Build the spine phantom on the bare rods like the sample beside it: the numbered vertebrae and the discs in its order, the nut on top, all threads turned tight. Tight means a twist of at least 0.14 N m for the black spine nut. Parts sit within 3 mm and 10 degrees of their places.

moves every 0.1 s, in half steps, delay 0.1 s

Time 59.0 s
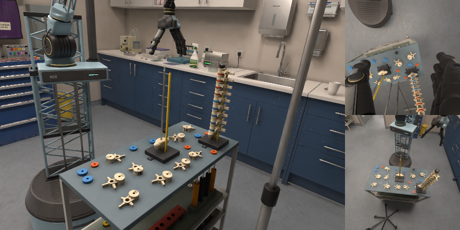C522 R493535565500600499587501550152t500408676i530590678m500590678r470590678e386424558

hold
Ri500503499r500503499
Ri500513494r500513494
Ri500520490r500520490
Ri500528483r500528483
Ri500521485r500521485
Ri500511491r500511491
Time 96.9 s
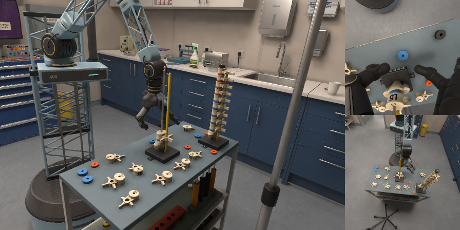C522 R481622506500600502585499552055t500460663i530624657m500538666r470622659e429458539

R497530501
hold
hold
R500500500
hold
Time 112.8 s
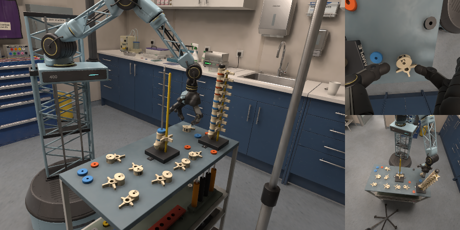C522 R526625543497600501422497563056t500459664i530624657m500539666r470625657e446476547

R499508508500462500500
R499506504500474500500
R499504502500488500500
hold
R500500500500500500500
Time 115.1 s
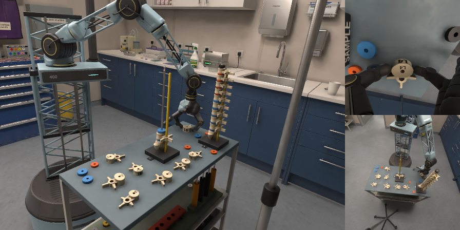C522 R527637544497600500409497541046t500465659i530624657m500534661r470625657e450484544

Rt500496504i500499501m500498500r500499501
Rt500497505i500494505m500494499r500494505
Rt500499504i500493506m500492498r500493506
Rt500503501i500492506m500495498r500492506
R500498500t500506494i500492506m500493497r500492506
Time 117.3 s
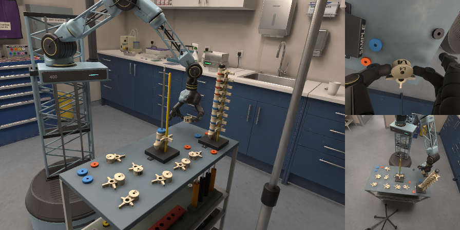C522 R526620544497600500409497542045t500464658i530595676m500532660r470595676e442471545

R481388469500522500500e449432502
R479386462500534500500e447432508
R478390457501542503500e449438509
R477392455501548503500
R477394453499548502500
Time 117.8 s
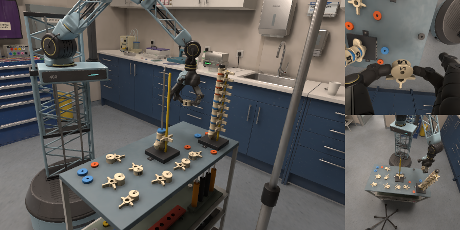C522 R521592535497600501423497564045t500464658i530595676m500532660r470595676e429454546

R476394452500548500500
R476396450500548500500
R473396447499550502500
R475398448501548503500
R473398447502548501500
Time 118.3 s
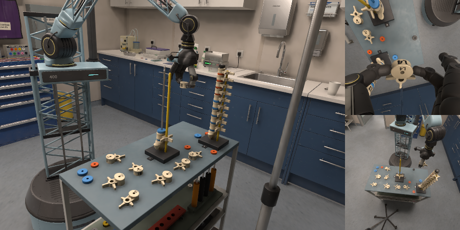C522 R514565522498600502458497591045t500464658i530595676m500532660r470595676e416442548

R472400443504550499500e460470506
R472400443506550500500
R472404443507550498500
R472408438508552496500
R468410435508552496500
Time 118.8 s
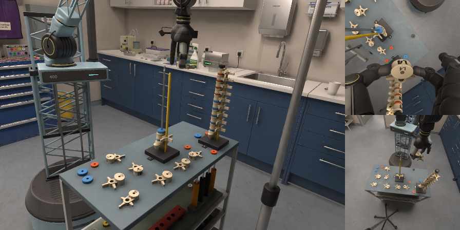C522 R507540508502600507502493600045t500464658i530595676m500532660r470595676e405435549

R464422430505554497500
R460442422501558498500
R453474418500558500500
R449504416500554500500
R457536431500542500500
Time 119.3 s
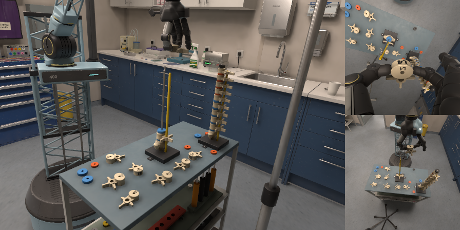C522 R497525489508599507550490586045t500464658i530595676m500532660r470595676e398432547

R470552455498526499500e504504495
R484552478498512499500
R494538492
R499520497500502500500
hold
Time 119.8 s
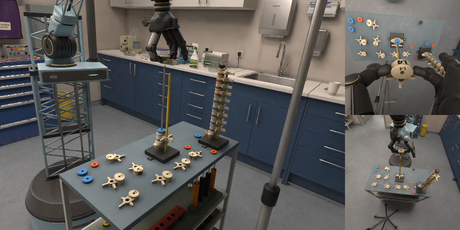C522 R491536480510599505564490576045t500464658i530595676m500532660r470595676e399433545

R499500502
hold
hold
R500502500
R500506500
R500510500
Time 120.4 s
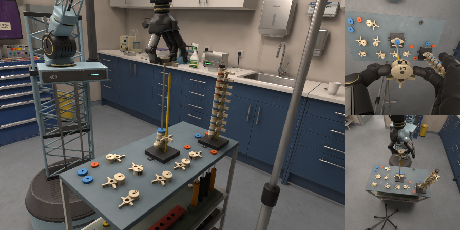C522 R491537481510599505564490576045t500464658i530595676m500532660r470595676e399433545

R500510500
R500510500
R500508500
R500508500
R500510500
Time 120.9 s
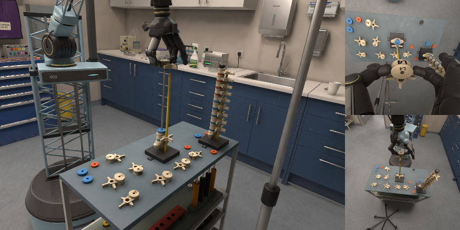C522 R491539481510599505564490576045t500464658i530595676m500532660r470595676e399434544

hold
hold
hold
hold
hold
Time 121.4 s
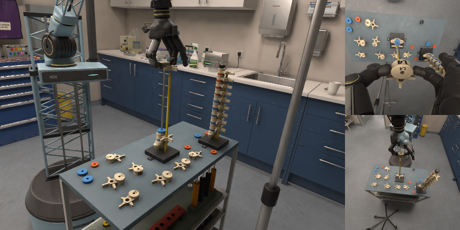C522 R492541481510599505564490576045t500464658i530595676m500532660r470595676e400434544

R498512499
R498524499498500499500
R500540500496500494500
R499548502491502489500
R497548501485502482500
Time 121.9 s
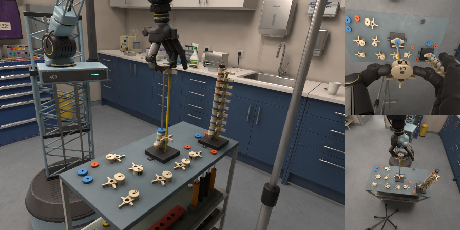C522 R492547480512599503564490576045t500464658i530595676m500532660r470595676e400434544

R497540501481502479500
R499536502480502477500
R499536502482502477500
R499536502482502477500t500503500m500492497
R497536501480502477500
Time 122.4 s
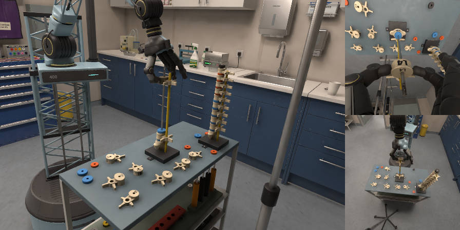C522 R492557480529595488564490576045t500464658i530595676m500532660r470595676e394430548

R498542499480502477500
R498550499483502480500
R498566499489502488500
R498580499
R500590500
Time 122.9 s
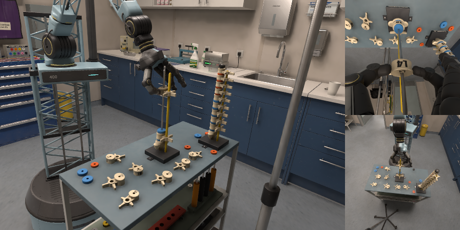C522 R492571480543587475563491577045t500463659i530595676m500531660r470595676e396432544

R500590500
R500588500
R500586500
R498582499
R497572501t500505498
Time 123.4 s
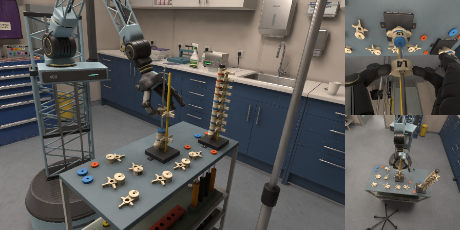C522 R493594480542587475564491577045t500463659i530595676m500531660r470595676e406442533

R497560501
R500548500
R500532500
R500518500
R500508500
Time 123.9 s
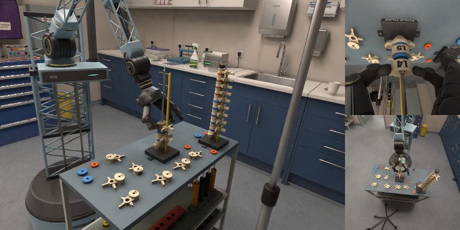C522 R493606480542587475563491577044t500464658i530595676m500531660r470595676e410449527

hold
hold
hold
R497500501t500502499m500496499
Rt500500499m500499500
R497502501t500500501m500501500
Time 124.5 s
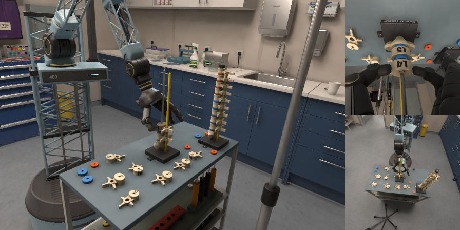C522 R492607480543587475563491577045t500463658i530595676m500532660r470595676e410449527

hold
Rt500500502m500501500
R497498501t500499502i500502499m500501499r500502499
R492494506t500496506m500504503
R484488512502500501500m500504504
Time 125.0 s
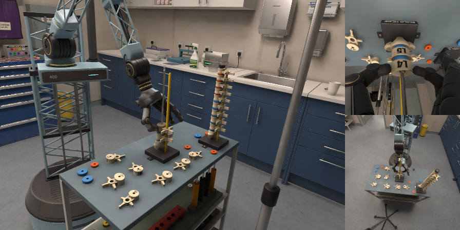C522 R492607480543587475563491577049t500462661i530595676m500534660r470595675e410449527

R470478522505500504500t500498504i500509496m500504505r500509496
R454468525507500511500t500501500i500516491r500518490
R436462515516500522500t500502497i500516490r500520488e479462546
R427462499525502533500i500516489r500517488e488470544
R425470480529502539500t500500498i500513490r500512491e499488523
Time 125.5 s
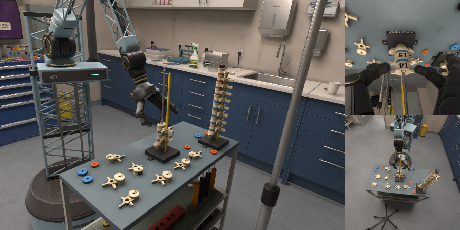C522 R480601485533593483564491576055t500460664i530611667m500539665r470614665e404441534

R422480462530502543500t500499500i500510493
R424488444530500543500i500506495r500504497
R421492424528500543500
R424498410526500538500r500501499
R426504405521500532500
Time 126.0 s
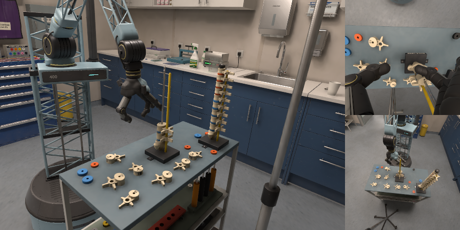C522 R460596473499600507567495574056t500459663i530624657m500539665r470624657e407447526

R427512401514502523500e518554438
R429518399505506516500
R433522403498508506500
R433530403491510495500
R434542405485512487500
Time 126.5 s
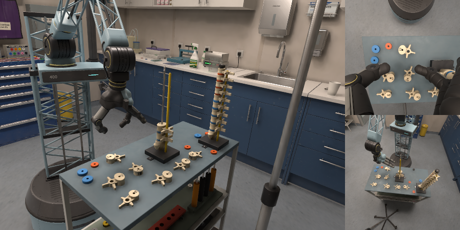C522 R442600448486598515571499571056t500459664i530624657m500539665r470625657e406457511

R438554413483512486500
R449568425483510486500
R458580436485510487500e484536453
R470582455487508489500e493540456
R484576472489506494500
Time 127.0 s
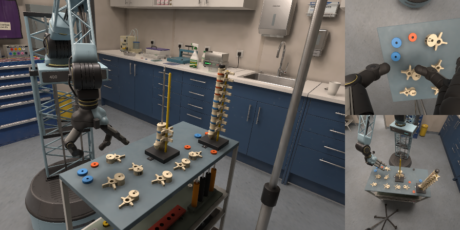C522 R428616428498600504577499563056t500459664i530624657m500538665r470625657e400465498

R494558487
R499540497
R500520500499500497500
R502508501499500497500
hold
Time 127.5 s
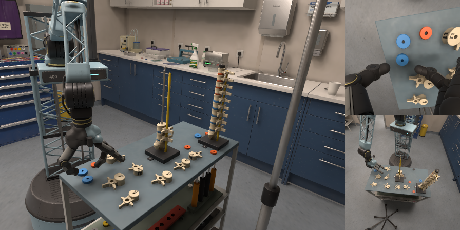C522 R426628426500600501579500562056t500459664i530624657m500538665r470625657e400470494

hold
R499502502t500501499m500499499
R497512501t500504494m500496494
R500526500t500504498m500498500
R500540500t500503499i500496503m500495499r500496504
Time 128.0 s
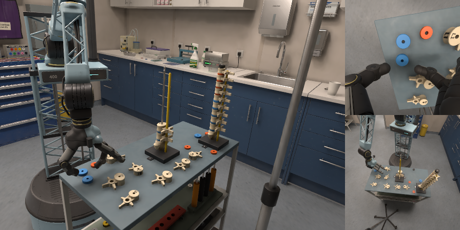C522 R426629426500600500579500562051t500462661i530624657m500536662r470625657e400472493

R500544500t500501498i500501500m500498498r500500499
R500538500t500501500m500500499r500500499
R500524500t500500501i500500501m500498498r500499501
Rt500501499i500501499m500500499r500502499
Rt500500499i500499500m500499499r500501500
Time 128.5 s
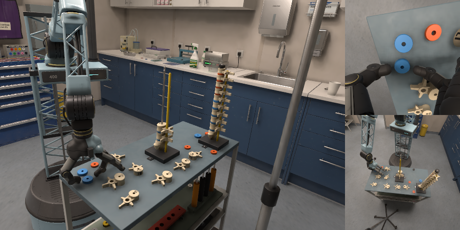C522 R426638425500600500578500562046t500464660i530624658m500533661r470624658e401477490

R500500500t500504497i500496504m500495497r500496503
Rt500501499i500501499m500500499r500500499
Rt500500499m500498500r500501499
Rt500502500m500496501
Rt500506500m500492500
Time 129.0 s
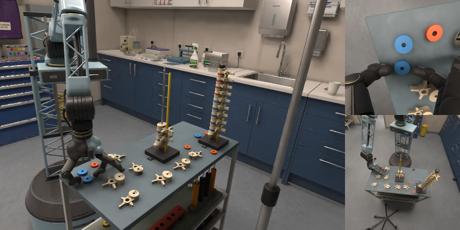C522 R426638425500600500578500562042t500465657i530621661m500531660r470624657e401477490

Rt500509500m500490500
Rt500511500m500495500
Rt500499500m500500501
Rt500499499i500504497m500497499r500498502
Rt500500498i500499500m500494497r500493506
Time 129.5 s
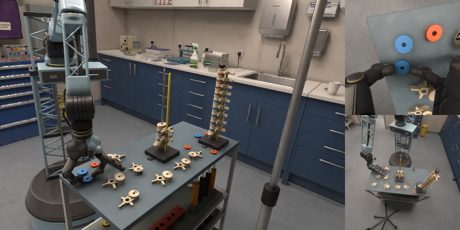C522 R426638425500600500578500562031t500471658i530620661m500525660r470624657e401477490

Ri500496503m500495498
Rt500503499i500492506m500495499r500492506
R500498500i500492506m500495499r500492506
Ri500492506r500492506
R500498500i500492505r500492505
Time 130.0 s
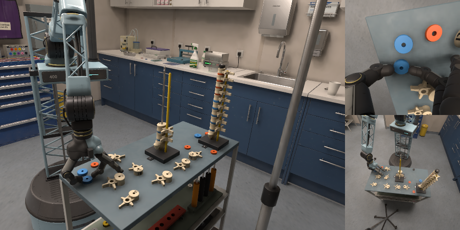C522 R426638425500600500578500562030t500470658i530613667m500523660r470614666e401477490

R500498500i500493504m500495498r500493504
R500494500r500495503
R500488500i500495503r500494503
R498480499i500495503r500494503
R500468500
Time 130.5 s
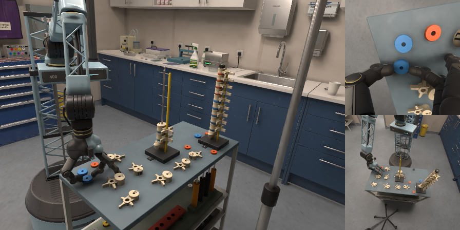C522 R426636425500600500578500562030t500470658i530603672m500523660r470603672e401475491

R500460500e500474519
R500460500
R500470500
hold
R500494500
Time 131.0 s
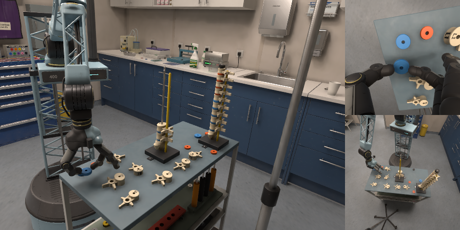C522 R426628425501600500579500562030t500470658i530601674m500523660r470601673e400470494

hold
hold
R500486500
R500468500
R503438503
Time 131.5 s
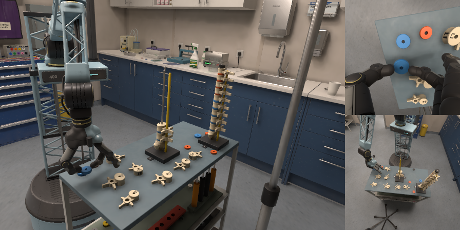C522 R426626425500600500579500562030t500470658i530601674m500523660r470601673e400468495

R506412506
R511390510
R518380516498500499500e487432561
R525378521e491434568
R531380527498500499500e491438568
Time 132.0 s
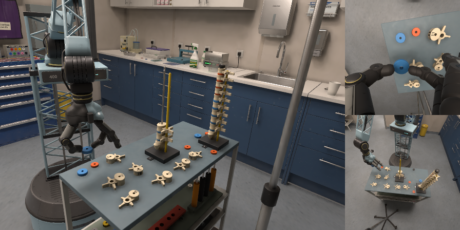C522 R429601428501600499578500562030t500470658i530601674m500523660r470601673e396452509

R536386533e487444565
R543390537501500498500e488448563
R549394543501500498500
R554396547
R557400550500500500500
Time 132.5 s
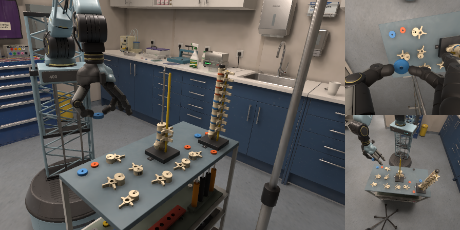C522 R440572437503600498579499562030t500470658i530601674m500523660r470601673e393439525

R560402549
R563404552500496500500
R563408554501492498500
R563408554503488499500
R563408554504484499500
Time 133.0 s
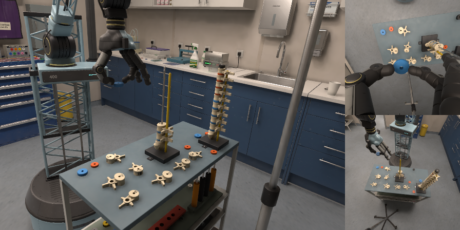C522 R456548451504600497576499565030t500470658i530601674m500523660r470601673e390432538

R568414558504482501500e505490531
R573420561504480501500e512494529
R581434568504480501500e520500523
R586454572504482501500
R587484574503482503500
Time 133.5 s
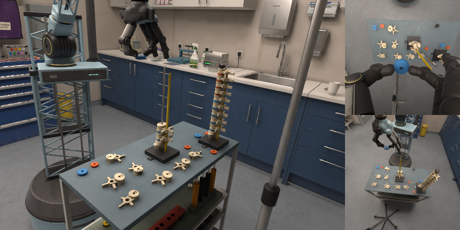C522 R474527467503600500565498576030t500470658i530601674m500523660r470601673e393430545

R584510571501484503500
R566536555502490501500
R541550534503494499500
R520546517
R504534506
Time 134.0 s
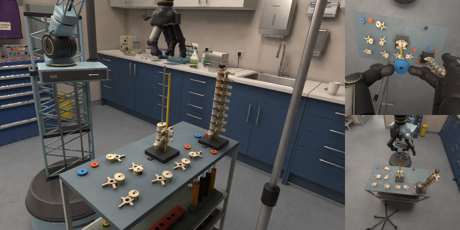C522 R491533480501600502556498582030t500470658i530601674m500523660r470601673e401434545

R499518502
hold
hold
hold
hold
hold
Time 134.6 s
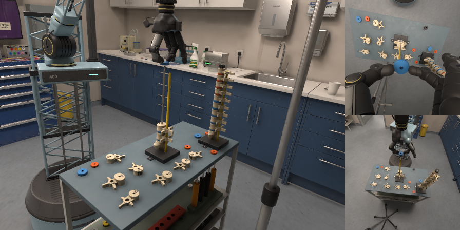C522 R491537481502600502556497582030t500470658i530601674m500523660r470601673e402435545

R500504500
R500508500
R500510500
R501510498
R498510499
R498510499
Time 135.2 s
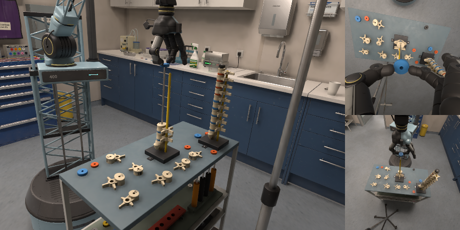C522 R492539481502600502556497582030t500470658i530601674m500523660r470601673e402435544

R500510500
R500510500
hold
hold
hold
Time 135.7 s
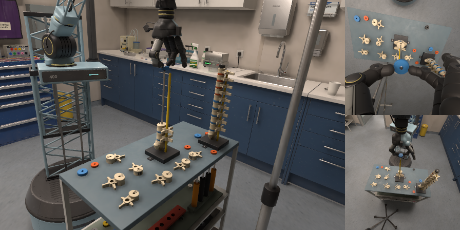C522 R492541481502600502556497582030t500470658i530601674m500523660r470601673e403435544

hold
hold
R497512501498500499500
R497524501
R499532502496500494500
R500534500493500489500
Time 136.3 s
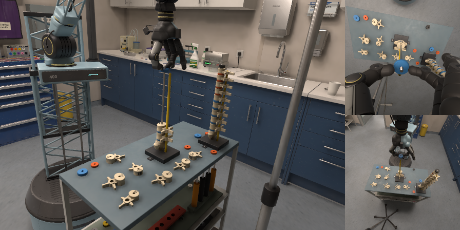C522 R492545481503600501556498583030t500470658i530601674m500523660r470601673e403435544

R497532501490500484500
R497528501488500484500
R497528501488502484500
R497526501488502484500
R497526501490500484500
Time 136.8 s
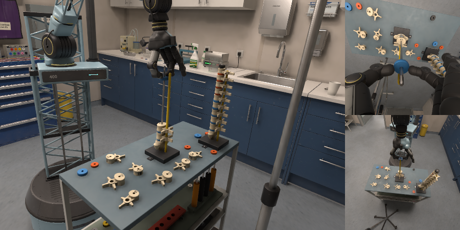C522 R492553481517598491557498582030t500470658i530601674m500523660r470601673e398432547

R497528501490500484500e487490515
R497528501488500484500
R497528501488500484500
R497526501488500484500
R497530501490500484500
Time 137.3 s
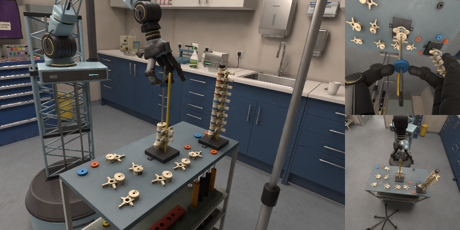C522 R491560481530594482556498583030t500470658i530601674m500523660r470601673e395430549

R497536501490500486500
R497546501492500487500
R498566499
R498582499
R500592500
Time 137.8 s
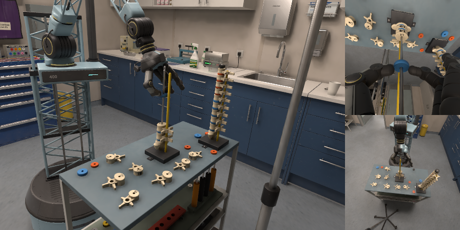C522 R491574481538590477556497583030t500470658i530601674m500523660r470601673e398433545

R500592500
R500586500
R498578499
R498564499
R499550502
